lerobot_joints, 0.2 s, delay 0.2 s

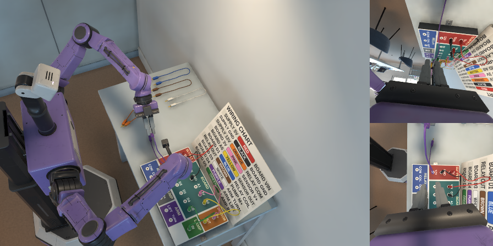R joints 157 58 38 100 -5 -98 128, 463 -250 196, 0 47 -88, 95 28 15, 22. L joints 131 28 70 102 -17 -53 -21, 436 -86 198, -1 -70 -71, 100 0 0, 10. Torso joints 554. Base. Camera 256 -811 1454, 22 49 -84, 95 -32 6
{"right_j1.pos": 157.0, "right_j2.pos": 57.9, "right_j3.pos": 37.9, "right_j4.pos": 100.0, "right_j5.pos": -4.6, "right_j6.pos": -97.7, "right_j7.pos": 128.3, "right_grip.pos": 24, "left_j1.pos": 131.1, "left_j2.pos": 27.9, "left_j3.pos": 70.2, "left_j4.pos": 102.0, "left_j5.pos": -16.8, "left_j6.pos": -53.0, "left_j7.pos": -20.8, "left_grip.pos": 11, "t1.pos": 554.2, "forward.pos": 0.0, "left.pos": 0.0, "turn_left.pos": 0.0}

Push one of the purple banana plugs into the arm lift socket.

{"right_j1.pos": 157.3, "right_j2.pos": 60.8, "right_j3.pos": 40.4, "right_j4.pos": 109.1, "right_j5.pos": 0.9, "right_j6.pos": -81.3, "right_j7.pos": 142.6, "right_grip.pos": 24, "left_j1.pos": 128.4, "left_j2.pos": 20.5, "left_j3.pos": 69.0, "left_j4.pos": 100.0, "left_j5.pos": -20.5, "left_j6.pos": -45.3, "left_j7.pos": -21.2, "left_grip.pos": 0, "t1.pos": 554.3, "forward.pos": -0.1, "left.pos": -0.1, "turn_left.pos": 0.0}
